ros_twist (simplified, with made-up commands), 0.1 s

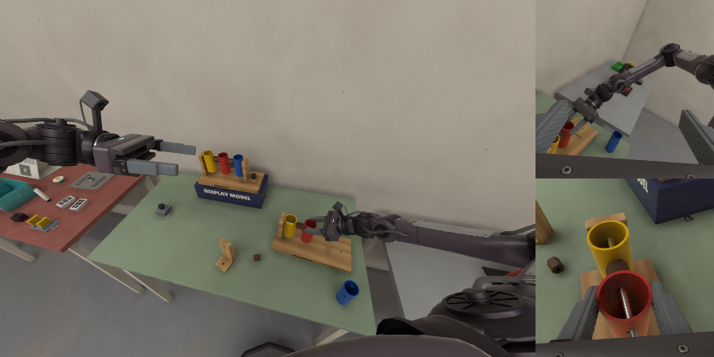R 483 -309 157, 57 59 -57, 72 -70 -1, 49. L 470 58 579, -23 -95 -19, -94 17 30, 110. Base. Camera 136 -25 797, 71 -21 -68, -28 -96 0

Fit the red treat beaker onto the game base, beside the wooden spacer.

right_twist: {linear: {x: 0.000, y: 0.000, z: 0.000}, angular: {x: 0.00, y: 0.00, z: 0.00}}
right_gripper: {position: 0.041}
left_twist: {linear: {x: 0.000, y: 0.000, z: 0.000}, angular: {x: 0.00, y: 0.00, z: 0.00}}
left_gripper: {position: 0.110}
cmd_vel: {linear: {x: 0.000, y: 0.000}, angular: {z: 0.00}}
